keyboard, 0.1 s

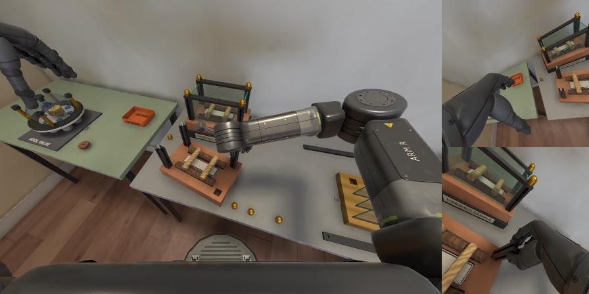R 59 479 360, 2 100 2, 47 -3 88, 20, tips 16 27 125, 22 61 126, 4 62 126, -12 55 122, -28 57 109. L -357 175 302, 0 100 0, 0 0 -100, 96, tips 15 12 123, 21 -106 124, 4 -106 125, -13 -107 122, -28 -104 102. Base. Head 0 51. Camera 647, 0 79 62, 100 0 0

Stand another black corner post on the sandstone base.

R> x15 thumb 0 -7 3 index 0 5 2 middle 1 2 1
